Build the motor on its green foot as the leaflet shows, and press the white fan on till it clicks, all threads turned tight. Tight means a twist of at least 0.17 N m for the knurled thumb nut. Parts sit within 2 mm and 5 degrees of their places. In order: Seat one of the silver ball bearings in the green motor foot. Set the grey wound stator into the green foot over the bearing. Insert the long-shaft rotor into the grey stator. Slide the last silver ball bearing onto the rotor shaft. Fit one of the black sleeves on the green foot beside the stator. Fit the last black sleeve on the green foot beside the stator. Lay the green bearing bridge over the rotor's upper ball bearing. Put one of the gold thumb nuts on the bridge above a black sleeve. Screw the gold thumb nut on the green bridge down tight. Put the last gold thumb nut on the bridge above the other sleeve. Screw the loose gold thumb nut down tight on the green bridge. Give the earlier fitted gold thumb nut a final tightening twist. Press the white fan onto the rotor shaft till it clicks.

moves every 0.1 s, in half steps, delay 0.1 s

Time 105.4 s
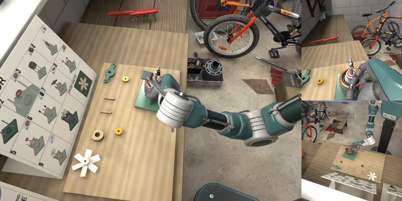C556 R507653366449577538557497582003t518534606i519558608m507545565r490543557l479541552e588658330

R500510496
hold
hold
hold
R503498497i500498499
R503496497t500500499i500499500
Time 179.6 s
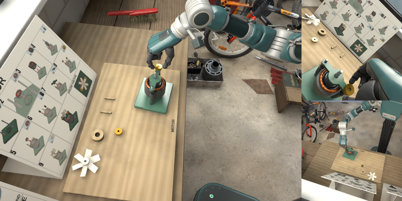C556 R513647386500600500400500492016t515525624i516569625m507545570r490542561l478541556e613629391

Rt486507500i513493500
Rt492508499i507492499
Rt501510499i500491498
Rt507511499i495490498
Rt508510499i494490498
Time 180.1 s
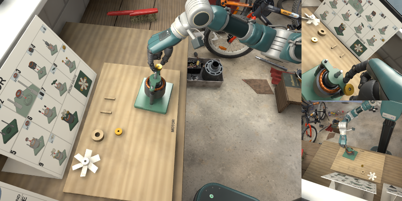C556 R513647387500600500400500492004t500533624i531560625m507545570r490542561l478541556e613629391

Rt508506500i495494499
Rt508505499
Rt510505499i495495498
Rt510505498i494495497
Rt511506498i493495497
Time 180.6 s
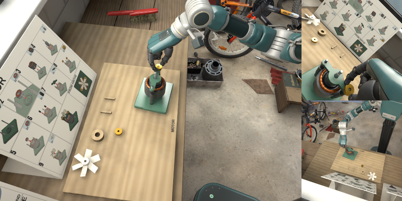C556 R513647386500600500400500492004t503533624i527559626m507545570r490542561l478541556e613629391

Rt511507498i494494497
Rt510509497i494493497
Rt510509497
Rt508510497
Rt503498500i498503500
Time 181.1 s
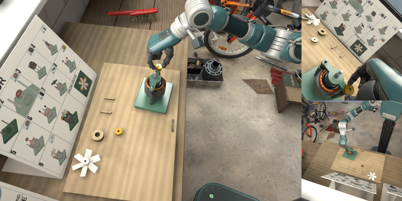C556 R513647387500600500400500492010t512530624i517564625m507545570r490542561l478541556e613629391

Rt502495500i499505500
Rt500495500i500505500
Rt494498500i506502500
Rt488502500i512498500
Rt485506500i514494500
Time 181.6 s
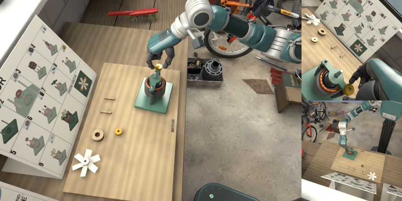C556 R513647387500600500400500492017t513525624i517569625m507545570r490542561l478541556e613629391

Rt490508500i510492500
Rt497509499i502491499
Rt505511499i496490498
Rt508511499i494489497
Rt508506500i495493498
